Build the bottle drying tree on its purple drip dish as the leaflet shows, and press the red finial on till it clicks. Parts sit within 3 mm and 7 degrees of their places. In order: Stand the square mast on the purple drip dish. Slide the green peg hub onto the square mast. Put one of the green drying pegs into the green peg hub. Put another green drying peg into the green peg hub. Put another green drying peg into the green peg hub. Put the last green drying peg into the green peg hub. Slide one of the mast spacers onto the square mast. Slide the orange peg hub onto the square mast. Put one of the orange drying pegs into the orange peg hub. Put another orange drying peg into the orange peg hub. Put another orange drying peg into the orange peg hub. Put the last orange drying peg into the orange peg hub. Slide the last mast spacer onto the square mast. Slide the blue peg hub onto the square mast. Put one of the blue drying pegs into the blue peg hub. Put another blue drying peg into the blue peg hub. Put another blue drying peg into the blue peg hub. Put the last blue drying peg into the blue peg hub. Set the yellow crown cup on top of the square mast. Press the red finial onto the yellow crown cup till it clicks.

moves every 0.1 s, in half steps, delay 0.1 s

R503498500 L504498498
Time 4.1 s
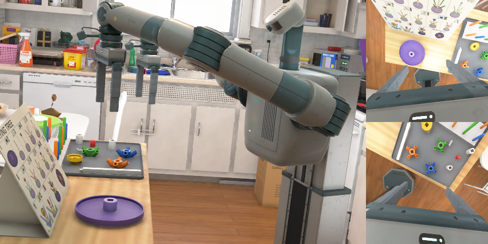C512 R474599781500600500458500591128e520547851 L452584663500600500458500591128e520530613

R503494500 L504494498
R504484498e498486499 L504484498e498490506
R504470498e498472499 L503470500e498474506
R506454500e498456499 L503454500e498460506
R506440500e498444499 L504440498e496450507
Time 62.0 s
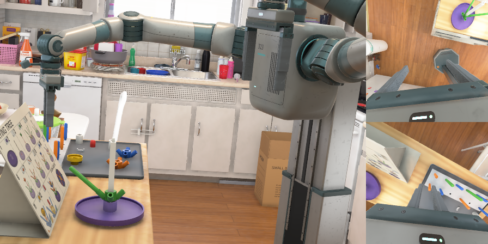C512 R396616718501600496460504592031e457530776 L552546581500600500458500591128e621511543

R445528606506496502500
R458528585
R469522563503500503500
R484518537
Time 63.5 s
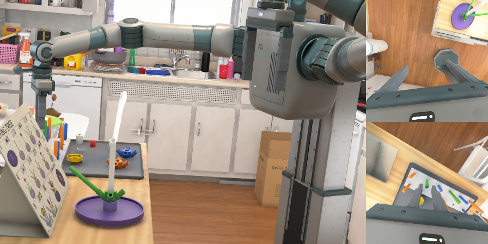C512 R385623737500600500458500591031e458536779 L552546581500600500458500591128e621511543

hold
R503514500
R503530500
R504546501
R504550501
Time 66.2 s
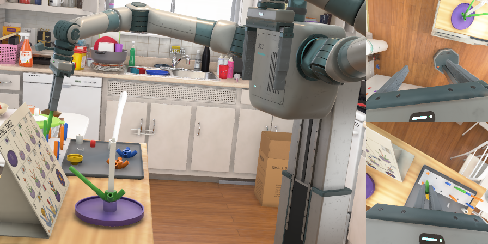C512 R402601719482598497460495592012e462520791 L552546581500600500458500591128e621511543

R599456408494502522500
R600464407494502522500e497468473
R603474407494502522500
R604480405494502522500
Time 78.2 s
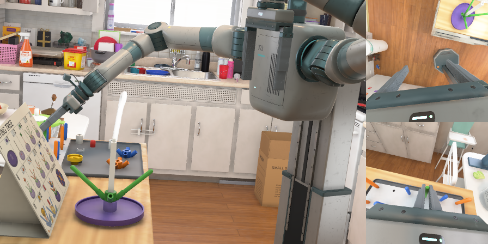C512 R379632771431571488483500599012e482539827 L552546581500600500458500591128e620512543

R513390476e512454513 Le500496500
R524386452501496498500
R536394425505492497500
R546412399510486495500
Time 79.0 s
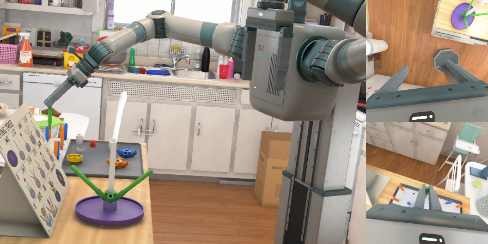C512 R389604747435575485471494596012e479526822 L552546581500600500458500591128e620511543

R563482361518472489500e445462414
R563486361518470489500e446462407
R559486360518470489500e445462396
R557488362516470490500e449460389
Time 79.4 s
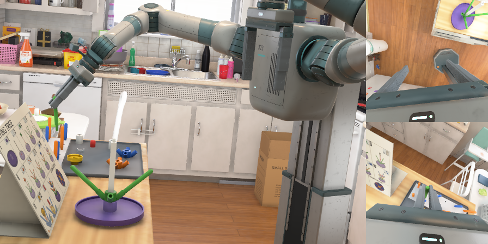C512 R397601727441579484458487590012e472522812 L552546581500600500458500591128e620511543

R556488360516472490500
R556488360516472490500
R553488360518472489500
R552490359518470489500e467468365
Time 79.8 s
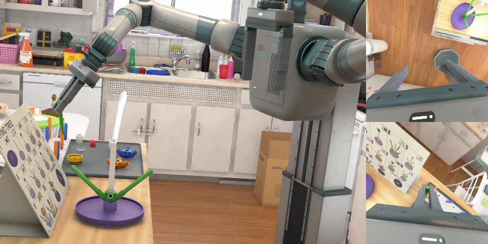C512 R406600704448584483443482580012e464515794 L552546581500600500458500591128e621511543

R549490359516470490500
R546490359516470490500
R544490358516472490500
R546494359516472490500e491494352
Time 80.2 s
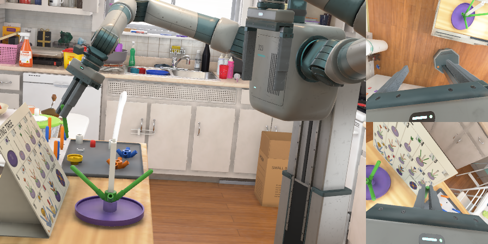C512 R415598678458589484428478565012e459510766 L552546581500600500458500591128e621511543

R549498359516472490500e500496348
R555504365516470490500e507500352
R561508367515470492500
R566514369515472492500
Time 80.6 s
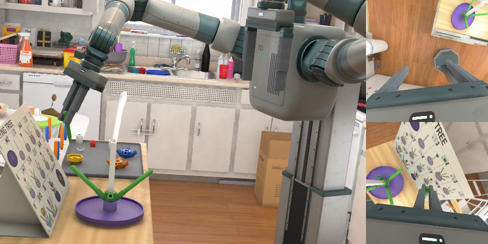C512 R422598658464592486418476553012e459509747 L552546580500600500458500591128e621511543

R574520373515472492500
R578528380516472490500e532536358
R583534384516470490500e539538361
R588540391516470490500e545544367
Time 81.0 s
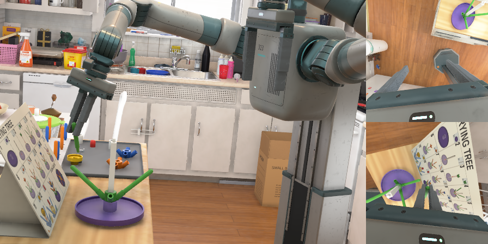C512 R433601636471595490410477536012e463513724 L552546580500600500458500591128e621511543

R592544395516472490500e552550370
R597550401515474492500e558554373
R597554407514476493500
R591560417510480495500
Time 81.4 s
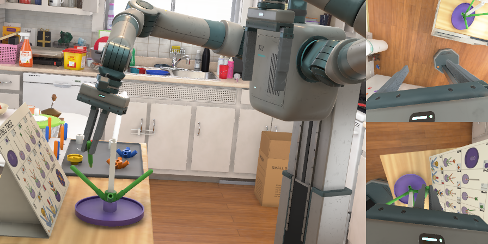C512 R448609618478598496404479519012e471520703 L552546580500600500458500591128e620511543

R583562432507484495500
R562558459
R542548486
R520534504500498500500
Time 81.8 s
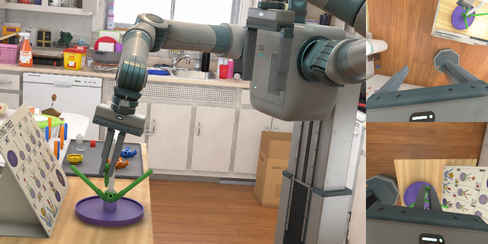C512 R462619605481598499402482508012e479529689 L552546580500600500458500591128e620511543

R509520511
hold
hold
hold
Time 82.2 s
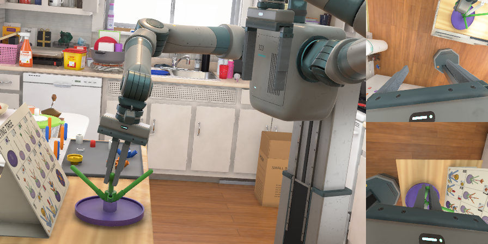C512 R464624606481598499402482507012e480532688 L552546581500600500458500591128e620511543

hold
hold
hold
hold
R500498506
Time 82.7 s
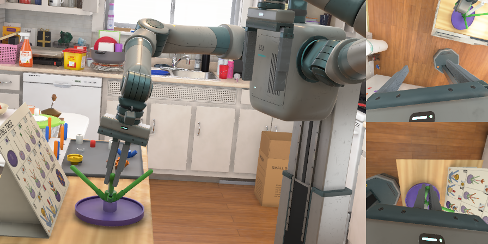C512 R464624606482598499402482507012e480532688 L552546581500600500458500591128e620511543

R499498507
hold
hold
hold
R501500508501502498500
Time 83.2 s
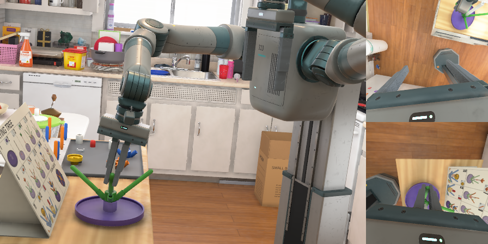C512 R464624606482598499402482507012e479532689 L552546580500600500458500591128e620511543

R499504513e503502497
R498510517
R499512520
R499516523
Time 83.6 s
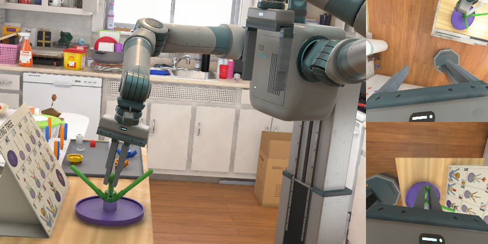C512 R464625608482598500402482508012e479532689 L552546580500600500458500591128e620511543

R500518524
R500520524
R500518521
R500512518
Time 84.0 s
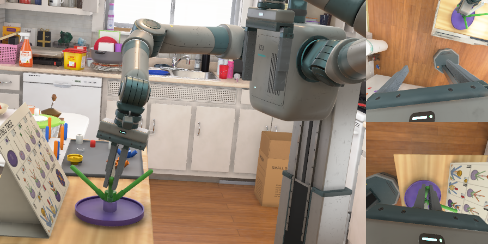C512 R463629611482598500402482508012e477533692 L552546581500600500458500591128e620511543

hold
hold
R500500506
hold
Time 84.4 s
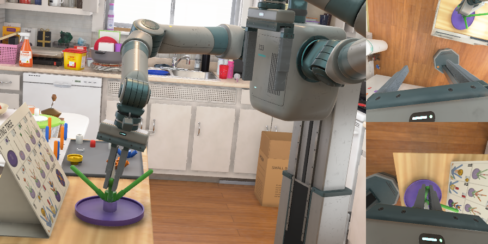C512 R463630612482598500402482508012e476533693 L552546580500600500458500591128e620511543

hold
R500500506502500501518
hold
hold
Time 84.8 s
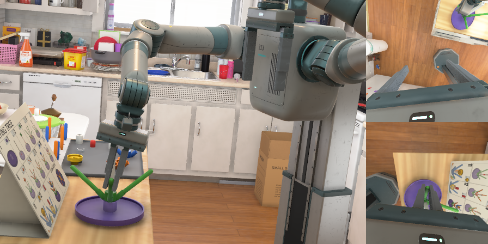C512 R463630612482598500402482508028e476533693 L552546580500600500458500591128e620511543

hold
hold
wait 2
R506474502
R510446504
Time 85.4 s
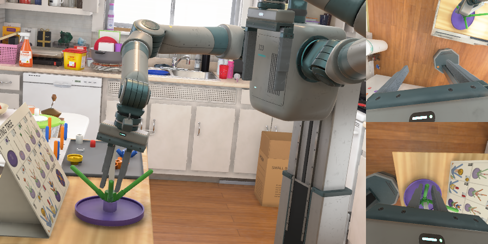C512 R463629612482598500402482508030e476533693 L552546580500600500458500591128e620511543

R516414506e499446507
R521394510498500499515e498430511
R522378527
R519372546497500497500
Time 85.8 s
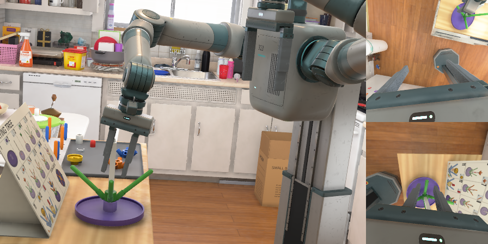C512 R465617613482598500402482508045e476525694 L552546580500600500458500591128e620511543

R512382574494498498500
R505400600491498498500e458422612
R498428623490498496500e452438634
R494454638488500495500e452456649
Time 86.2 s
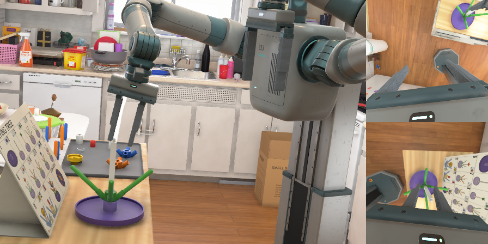C512 R467598624482598496402482508045e471511707 L552546580500600500458500591128e620511543

R487478645488500495500e454478656
R484494648488500495500e458492663
R482506649488498495500e466506667
R480514650488498495500e476516667
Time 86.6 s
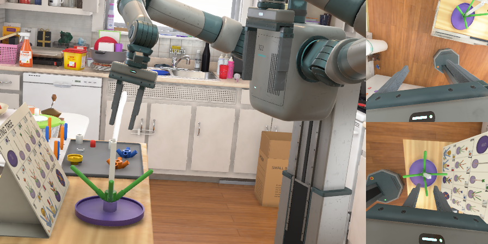C512 R465594647484598489402485508045e463504733 L552546581500600500458500591128e620511543

R480520647488498495500e484526670
R480524647490500496500e494530668
R480528645490500496500e504536668
R480532645490498496500e515542668
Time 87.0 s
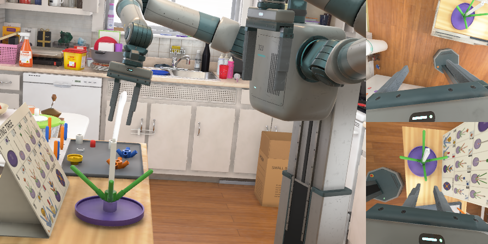C512 R461597671486597482401487509045e459507761 L552546581500600500458500591128e621511543

R478536643488498495500e528546668
R480540642488498495500
R478544640488500495500
R478546640488500495500
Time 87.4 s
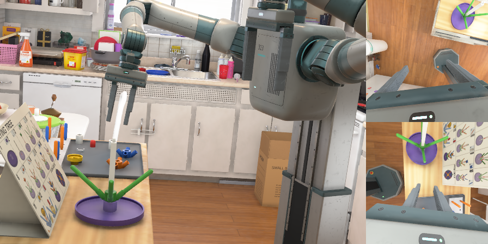C512 R457604694489596475401490508045e463514790 L552546581500600500458500591128e621511543

R477548639489500498500
R480548639489498498500e580552639
R481548637489498498500
R481546637489498498500
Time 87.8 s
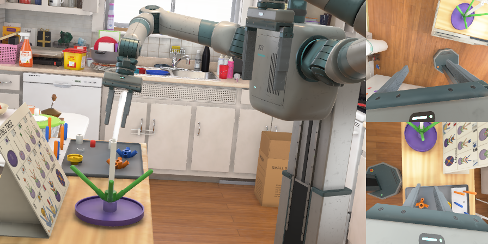C512 R453612717491594468401493508045e474524816 L552546581500600500458500591128e621511543

R481548637489500498500
R481548637489500498500
R482548639489500498500
R484546640490498496500
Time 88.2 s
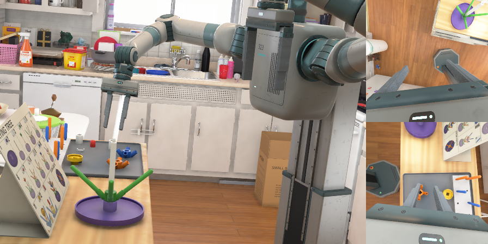C512 R449621742493592461400496508045e495534839 L552546581500600500458500591128e621511543

R485546638487498497500
R485544638487498497500
R487546640489500498500
R487544640490500499500
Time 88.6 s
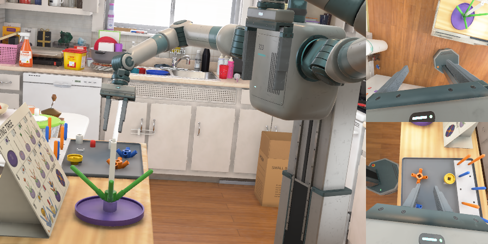C512 R446628762495589455400498507045e506537847 L552546581500600500458500591128e621511543

R490544640491500498500
R491544638
R490544632496500499500
R491542622
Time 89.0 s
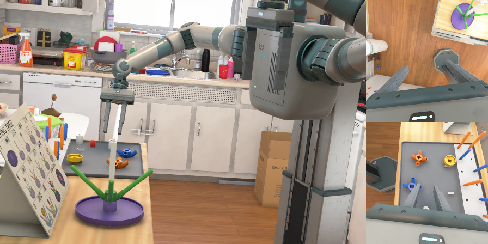C512 R444635785497587450400500507045e514539852 L552546581500600500458500591128e620511543

R493536600
R496530574
R499522544
R500514521
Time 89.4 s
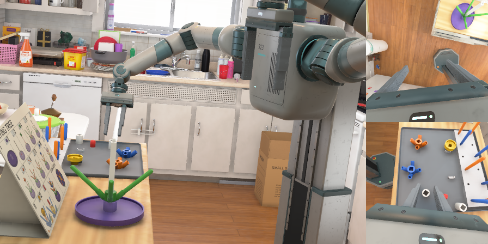C512 R442641801497586449400500507045e516539852 L552546581500600500458500591128e620511543

hold
hold
hold
hold
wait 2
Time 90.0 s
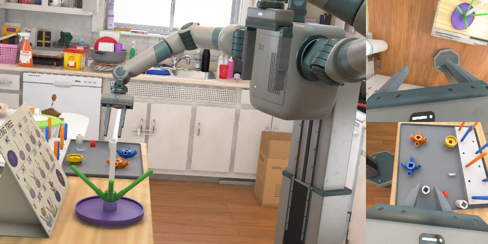C512 R442643803497587450400500507045e515539852 L552546581500600500458500591128e620511543

R504498495
hold
R504498495
hold
hold
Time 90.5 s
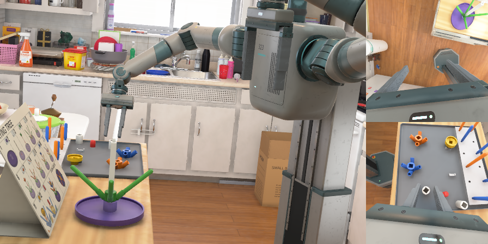C512 R442643802497587450400500507045e515539852 L552546581500600500458500591128e620511543

R503520500
R504542498
R504558498502498501500
R504554498
R503536500
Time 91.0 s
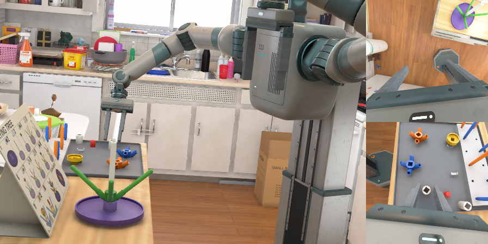C512 R443648802497587450400500507045e512540851 L552546581500600500458500591128e620511543

hold
hold
R503498500500500500460
R503498500500500500460
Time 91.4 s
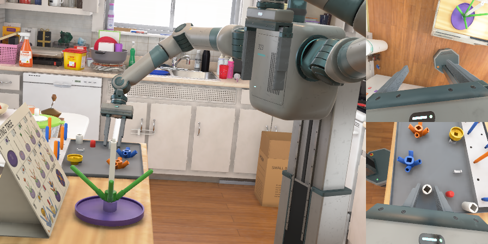C512 R443653802496587450400500506045e510541849 L552546581500600500458500591128e620511543

R501498498500500500460
R503498500500500500490
R501498498500500500490
R503498500500500500490
hold
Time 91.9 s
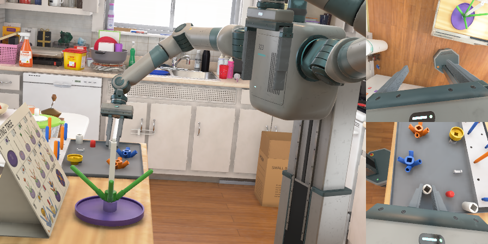C512 R443653802497587450400500506027e510541849 L552546581500600500458500591128e620511543

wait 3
R501482498
R502468494
R506454478
R510448455
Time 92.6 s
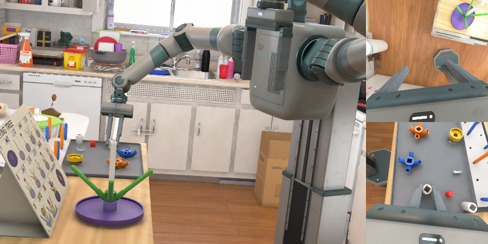C512 R443651801497587450400500506027e512540850 L552546581500600500458500591128e620511543

R513440424
R519434397
R520430380500498500500
R523428371500494500500
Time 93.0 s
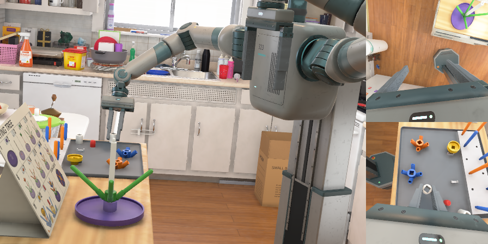C512 R445641789497587451400500506027e514539852 L552546581500600500458500591128e620511543

R524430367497488500500
R524432367497482500500
R524434367498480499500
R522434365500478500500
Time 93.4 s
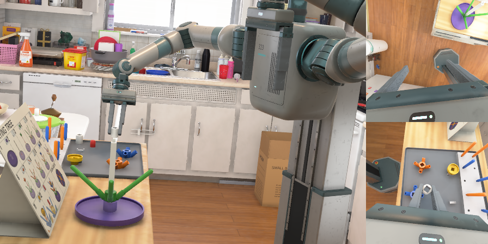C512 R448632770499587450400500501027e511538850 L552546581500600500458500591128e620511543

R519434365500478500500
R515434364498476499500
R512436365498476499500e412482434 Le497502500
R508436363497478500500e408474423
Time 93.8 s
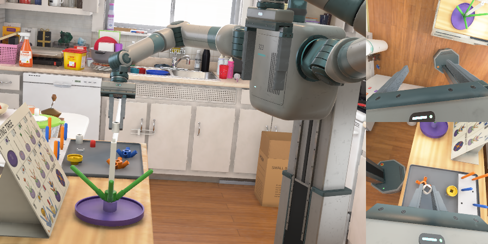C512 R451621748505587451401500489027e500538843 L552546581500600500458500591128e620511543

R507440365499478502500e406472416
R505440364500478500500
R506446362500478500500
R506448359498478499500
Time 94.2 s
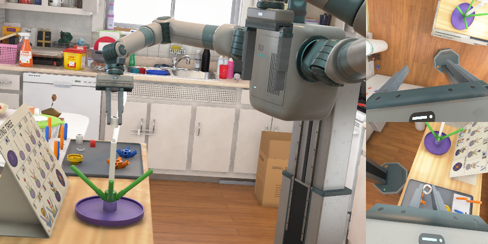C512 R452610723513587452403500475027e482533826 L552546581500600500458500591128e620511543

R510456358497478500500e416478384
R513460357497478500500e422474379
R517464359499478502500
R519468357499478502500
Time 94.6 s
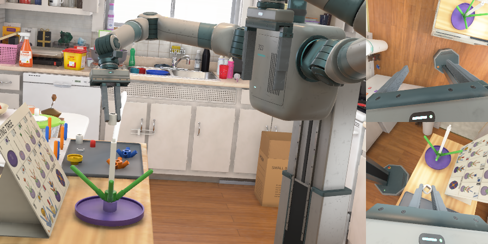C512 R453604702518587453407500464027e471530812 L552546581500600500458500591128e620511543

R520470355499478502500
R523472355499478502500e448488356
R524476357500478500500e456488353
R526476358499478502500e464490349
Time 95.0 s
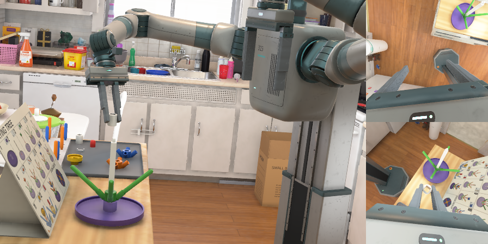C512 R456599679524587456412500452027e461527790 L552546581500600500458500591128e620511543

R527478356497482500500e473498352
R526480358497486500500e482500351
R522484365497490500500e489502358
R520486377e497498373
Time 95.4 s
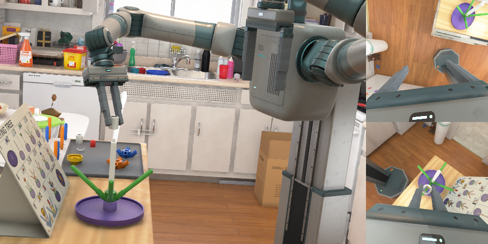C512 R460596655529587459418500442027e456525765 L552546580500600500458500591128e621511543

R516490403499498502500e502502398
R514494430e503504423
R507498461
R505502483
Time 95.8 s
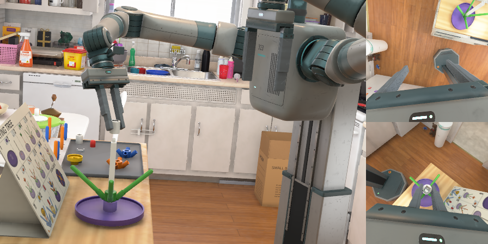C512 R463594636530587460420500440027e456525747 L552546580500600500458500591128e621511543

hold
R502502501
hold
hold
